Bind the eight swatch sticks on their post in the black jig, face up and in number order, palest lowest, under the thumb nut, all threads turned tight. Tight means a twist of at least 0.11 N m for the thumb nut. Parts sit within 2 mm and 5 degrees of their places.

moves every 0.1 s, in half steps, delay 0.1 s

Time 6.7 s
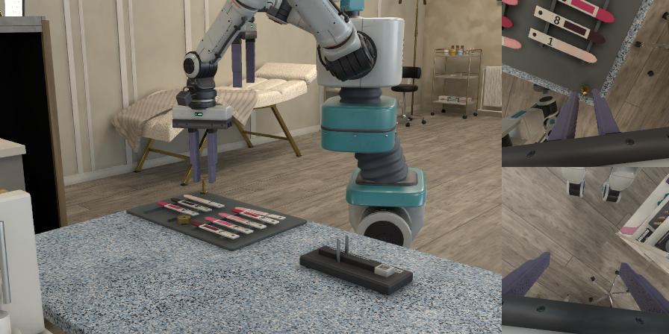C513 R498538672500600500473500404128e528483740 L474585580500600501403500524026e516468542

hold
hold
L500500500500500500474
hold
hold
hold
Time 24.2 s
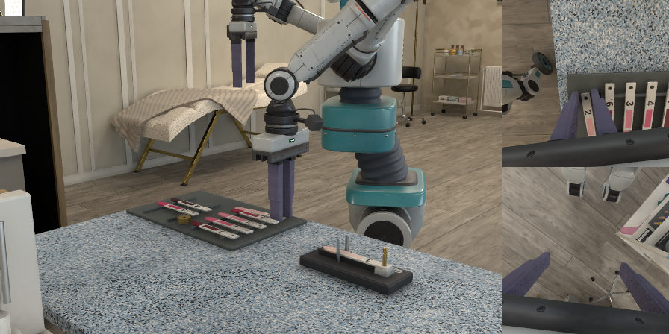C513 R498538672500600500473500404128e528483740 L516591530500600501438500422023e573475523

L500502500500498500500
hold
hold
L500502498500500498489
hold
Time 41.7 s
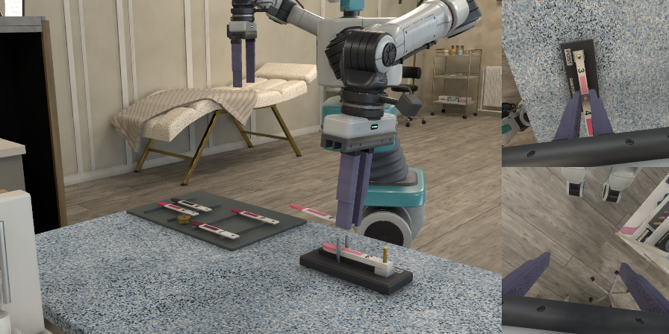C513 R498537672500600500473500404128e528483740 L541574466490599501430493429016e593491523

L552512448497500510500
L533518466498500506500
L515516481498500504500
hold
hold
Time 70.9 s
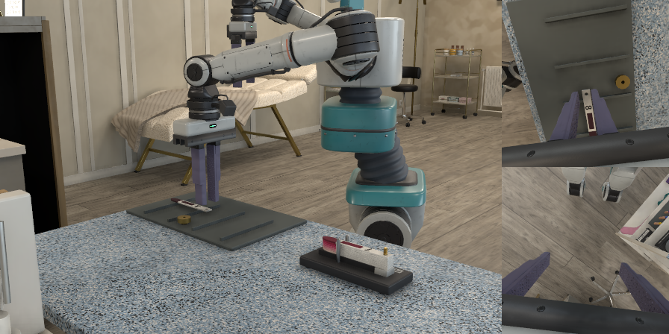C513 R498538672500600500473500404128e528483740 L478586540500600500429500430023e546502513

hold
hold
L500506498
L500514496500498500500
L500516496
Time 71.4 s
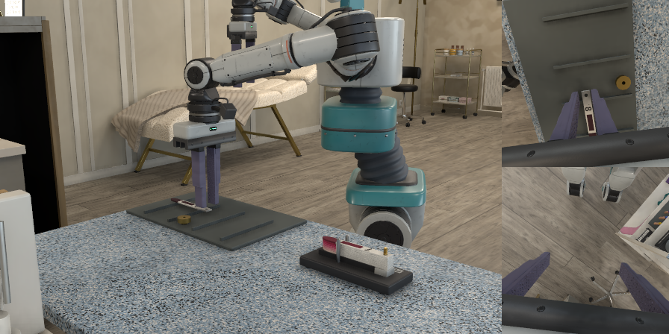C513 R498538672500600500473500404128e528483740 L478587540500600500429500430023e546502513

L500514498
L500508500
hold
L500500500
hold
L500500500500500500489
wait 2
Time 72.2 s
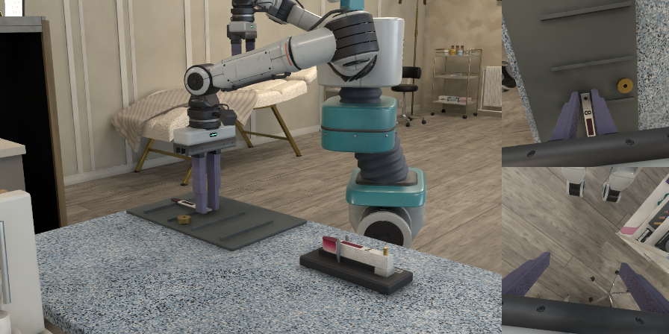C513 R498538672500600500473500404128e528483740 L478589540500600500429500429023e546502513

hold
L500494500
L500468498
L505440492
L528430468e548472500
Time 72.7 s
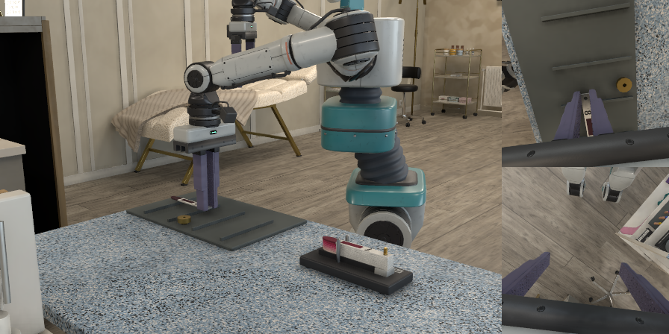C513 R498538672500600500473500404128e528483740 L478587540500600500430500429016e546502513

L555434440
L574458417
L583482406
L585496402e589470521
L586500400
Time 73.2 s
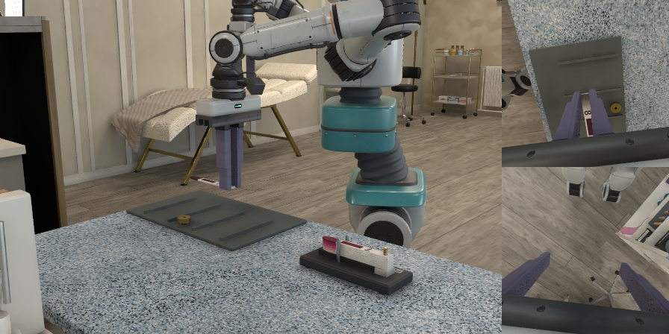C513 R498538672500600500473500404128e528483740 L493573523499600501429500429016e567490515

L586500400
L586500400
L585500402e547504515
L585500402e543510513
L586500400e533510510
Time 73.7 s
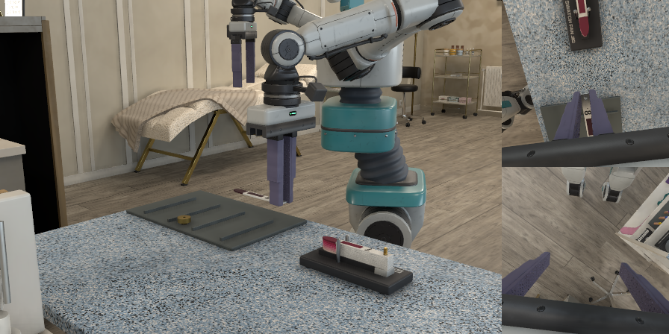C513 R498538672500600500473500404128e528483740 L516573496499600501430500429016e585487521

L586500400e524512506
L585500402e516518501
L585502402e506520496
L579504409e497520492
L566508423e489526485
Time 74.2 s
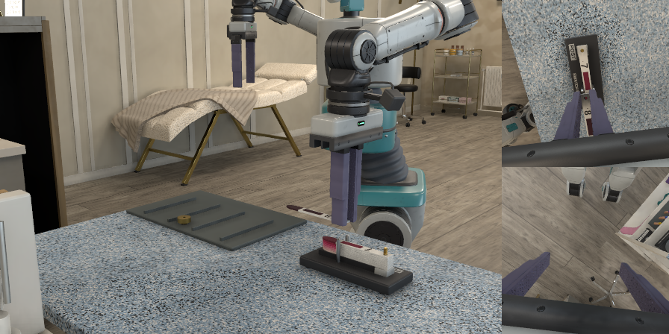C513 R498538672500600500473500404128e528483740 L540573469499600501430500429016e591492522

L546514445
L527518466
L511512485
L500506496
hold
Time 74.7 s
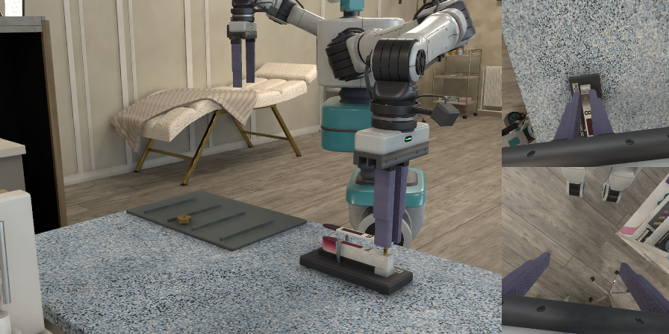C513 R498538672500600500473500404128e528483740 L551577456499600501430500429016e589497519

L498500500500500498500
hold
hold
L500506500
L500514500
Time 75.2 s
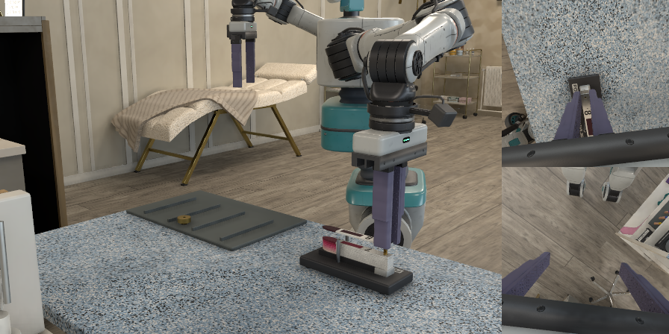C513 R498538672500600500473500404128e528483740 L551577455501600500429501429016e589497519

L500516500500502502500
L500514500
L502510500
L500508500
hold
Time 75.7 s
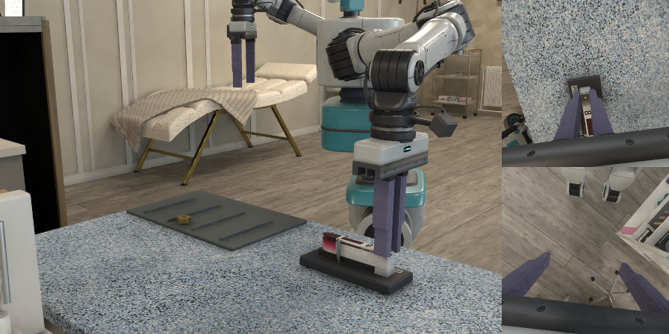C513 R498538672500600500473500404128e528483740 L551580455500600500429500430016e589499519

hold
hold
L500500500500500500520
hold
hold
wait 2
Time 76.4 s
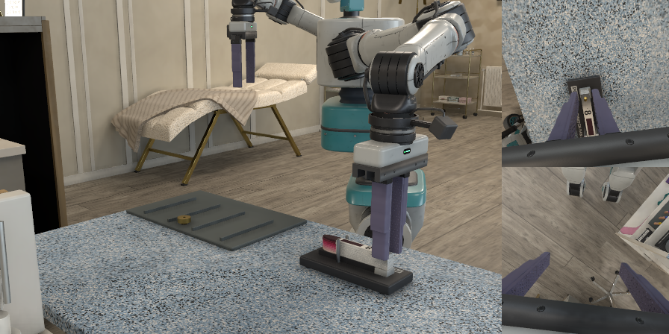C513 R498538672500600500473500404128e528483740 L551581455500600500429500430036e589499519

hold
L500490500
L500476500
L485468513
L459468533
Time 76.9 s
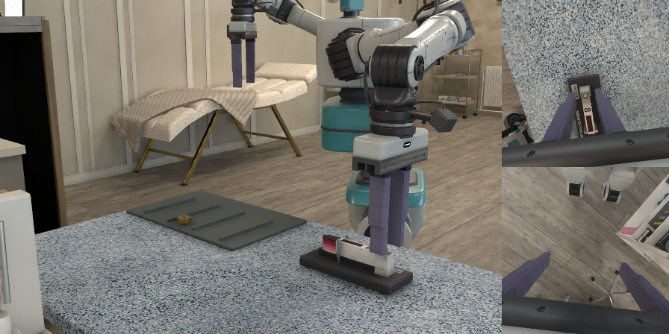C513 R498538672500600500473500404128e528483740 L551578456500600500429500430036e589498519

L432478557500498500500
L410492574e492480501
L400504581e482486497
L398508583e473490492
L398508585502498500500e463494487
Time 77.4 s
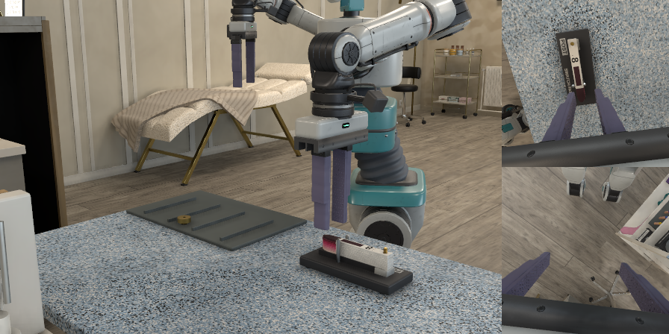C513 R498538672500600500473500404128e528483740 L529574473500600500430500429036e587491520

L398506585e453498485
L398506585500498500500e445504482
L398506585500496500500
L398508583
L398508583
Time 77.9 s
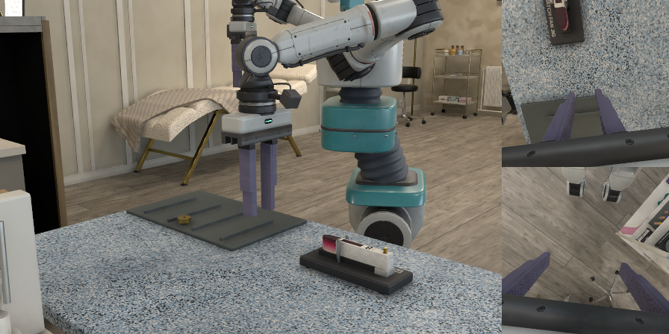C513 R498537672500600500473500404128e528483740 L501576496501600499431500427036e574491516

L398508583502498502500e421534484
L398508583e417550486
L404514579500498500500
L413522572500498500500
L436530553
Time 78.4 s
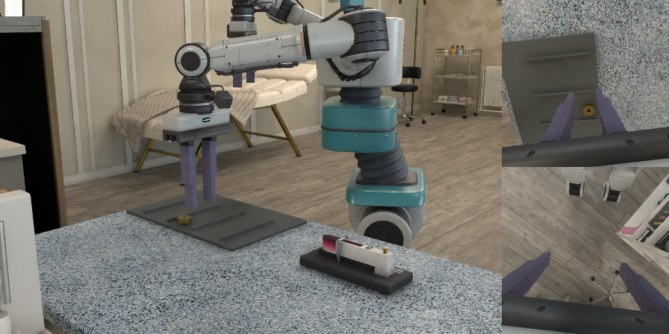C513 R498537672500600500473500404128e528483740 L474579519501600500433501426036e550501512

L464534529
L485528511
L496514502
hold
hold
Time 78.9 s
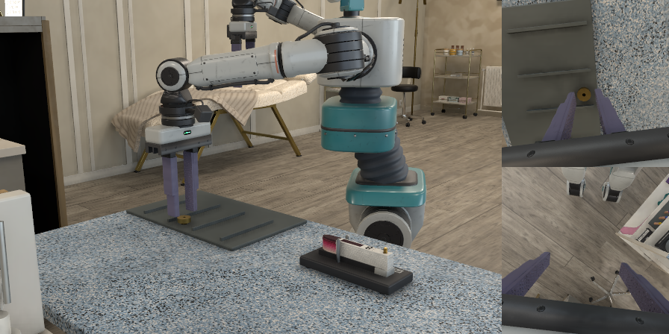C513 R498538672500600500473500404128e528483740 L467586524501600500433500426036e540509513

hold
L502502502
L502506504500502500500
L502510502
L502512502500502500500
L500512502
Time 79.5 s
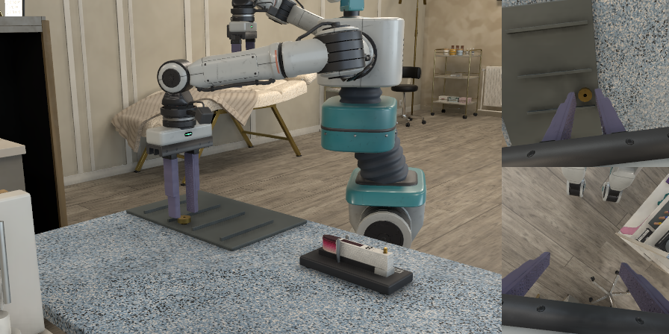C513 R498538672500600500473500404128e528483740 L467587525500600500432500426036e540508513

L500512500
L500508500
L500504500
hold
hold
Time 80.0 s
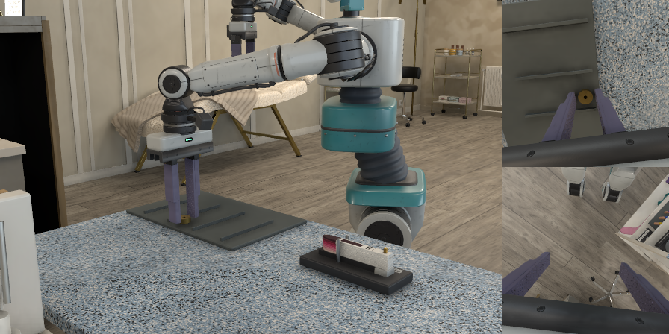C513 R498538672500600500473500404128e528483740 L467589525500600500432500427036e540509513

L500500500500500500485
hold
hold
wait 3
L500494500
L500468500
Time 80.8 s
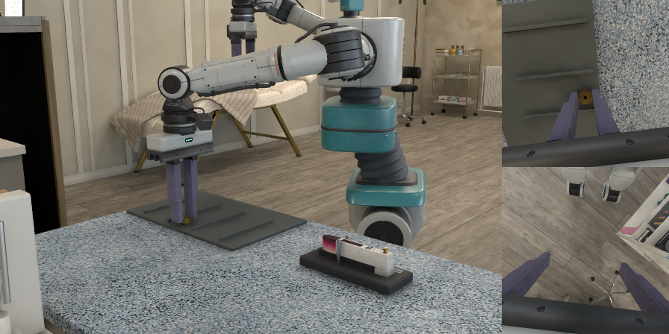C513 R498538672500600500473500404128e528483740 L467589525501600500432500427025e540509513

L504440496500498500500
L528422478500490500500
L553422456500482500500
L577446435502472500500e584450498
L592474424500464500500
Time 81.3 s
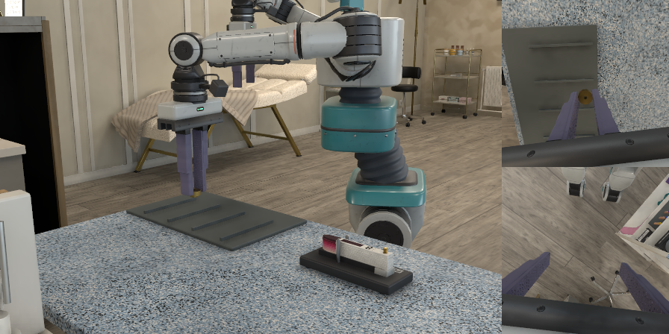C513 R498538672500600500473500404128e528483740 L475572518500600500439500421025e548502512

L598494419500456500500
L600500417500452498500
L600500417500446498500e575474518
L598500417500442500500e569482519
L600500417500442500500e561484520
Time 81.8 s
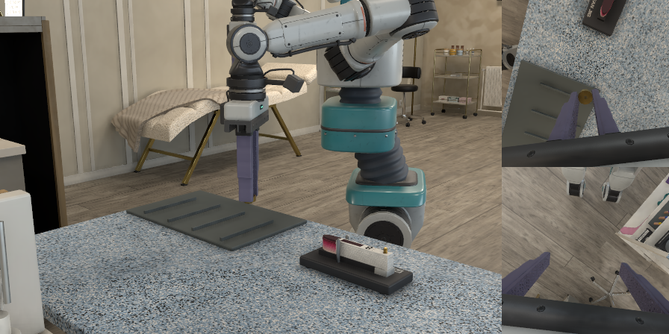C513 R498538672500600500473500404128e528483740 L502571496500600501480500402025e572491516

L600500417500442498500e551486520
L600500417498442498500e543492517
L598500417498444498500e535496515
L598500417500448500500e525502510
L598500419500452500500e518506505
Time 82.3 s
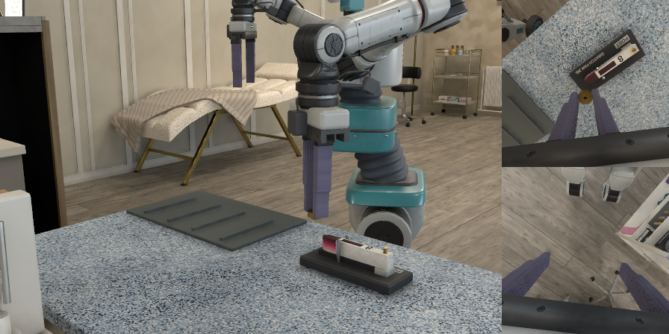C513 R498538672500600500473500404128e528483740 L529571474500600501534501406025e585488520

L590504426498460498500e512512501
L579508436498466498500
L554514454498476498500
L532518472498486498500
L513512487
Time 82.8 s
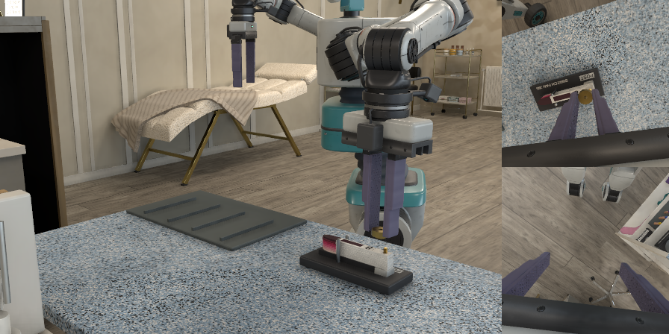C513 R498538672500600500473500404128e528483740 L550573457500600501562501422025e588492520

L502504496500498500500
hold
hold
L500504502
L500508502
L500510500
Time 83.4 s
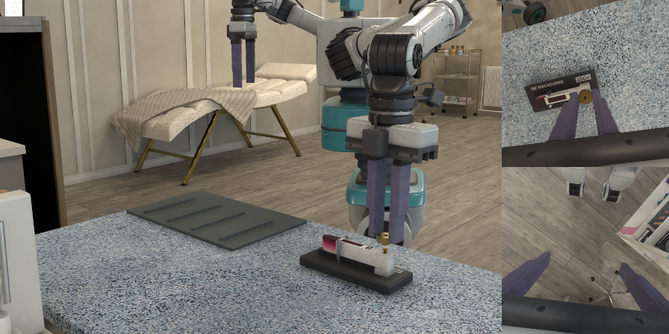C513 R498538672500600500473500404128e528483740 L551575456500600500563500423025e587493520

L500510500
L500510500
L500510500500508500500
L500506500500550500500
L500504500500592500500e510522499
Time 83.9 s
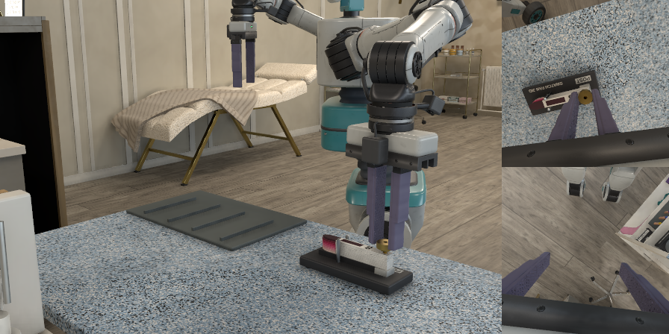C513 R498538672500600500473500404128e528483740 L551577456500600500562500421025e587494519

L500504500500612500500
L500504500500618500500
L500504500500618500500
L498504500500618500500e508518501
L498504500500618500500
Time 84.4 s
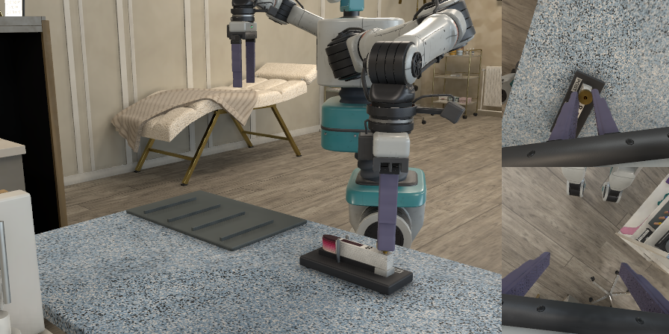C513 R498538672500600500473500404128e528483740 L551577456500600500469500405025e589498519

L498504500500618502500
L498504500500618502500e506518498
L498504500500618500500
L498504500500618500500
L498504500500618500500e502514498
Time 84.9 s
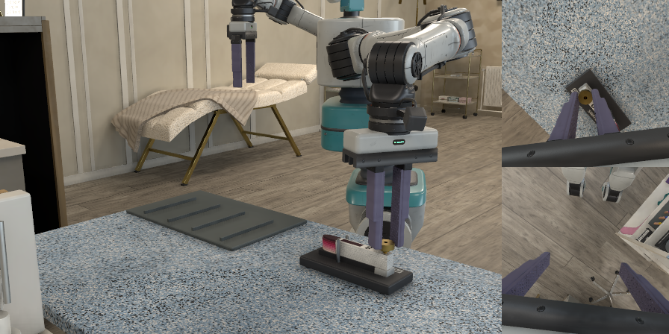C513 R498538672500600500473500404128e528483740 L551577456500600500401500484025e591502519

L498504500502618500500
L498504502502620500500
L498504502500620502500e506512500
L500504502500618502500
L500504502502618500500e500512498
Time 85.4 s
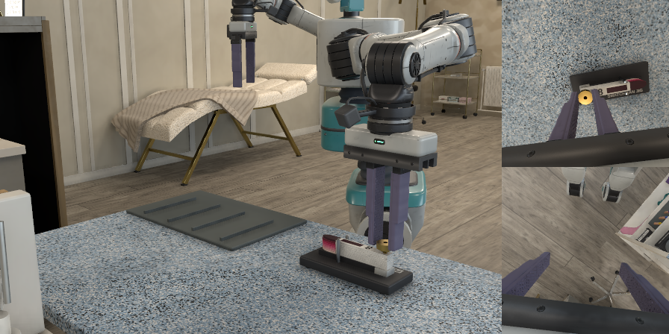C513 R498537672500600500473500404128e528483740 L550578456500600500441500581025e591504519

L500504502502618500500
L498504502500618500500e502516498
L500504502500618500500
L500504502502618500500
L500504500502618500500
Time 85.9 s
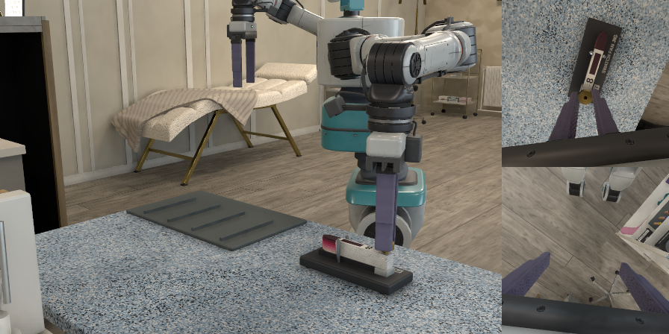C513 R498537672500600500473500404128e528483740 L550578456500600499545501589025e592507519

L500504500500618500500e500508500
L500504502500618500500
L500504500500618500500
L500504500500610500500e500510498
L500502500500570500500
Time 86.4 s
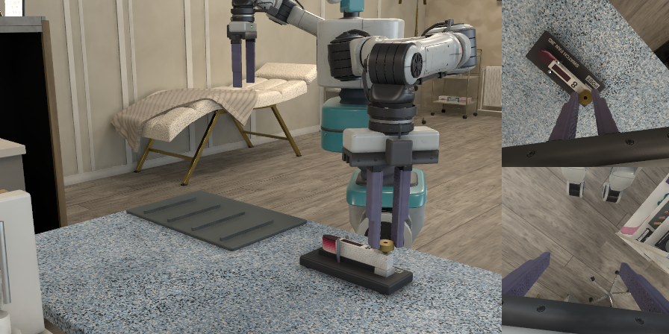C513 R498538672500600500473500404128e528484740 L551578456500600500600500501025e592508519

hold
hold
L498502500500502500500
hold
hold
